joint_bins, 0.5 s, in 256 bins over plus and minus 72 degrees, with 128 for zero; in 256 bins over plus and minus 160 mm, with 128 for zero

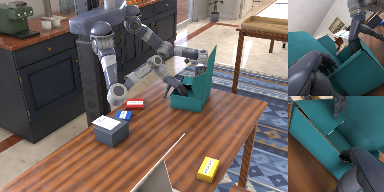R joints 45 51 -92 114 19 -85 54, 454 -107 775, 3 -7 -100, 99 12 2, 96, tips 15 -12 123, 21 106 124, 5 107 125, -12 107 122, -28 104 102. L joints 33 50 -61 60 119 -67 -92, 559 30 818, 16 -65 -75, 1 76 -65, 62, tips 15 -4 125, 21 -83 125, 4 -80 125, -12 -78 122, -28 -78 109. Torso joints 461. Base. Camera 821 -1569 1596, -31 82 -48, 94 34 -3

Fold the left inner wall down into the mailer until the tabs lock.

128 128 128 128 128 128 128 235 128 128 128 128 128 128 127 127 128 128 128 128 128 128 128 133 133 115 143 108 142 142 129 128 121 129 128 132 128 128 130 128 128 129 128 128 130 128 128 128 128 128
